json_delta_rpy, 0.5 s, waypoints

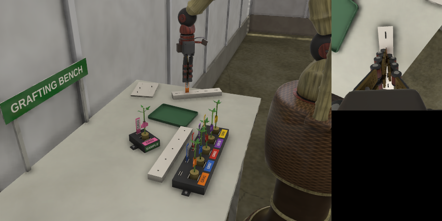R 592 87 94, -6 5 -100, 75 -66 -8, 1. Base. Camera -208 1210 669, 56 -68 -48, -77 -63 -1

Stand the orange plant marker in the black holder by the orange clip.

{"arm": {"position": {"x": -4.8, "y": 12.7, "z": 40.6}, "rotation": {"roll": 0.0, "pitch": -0.1, "yaw": 1.7}, "grip": 0.00}}
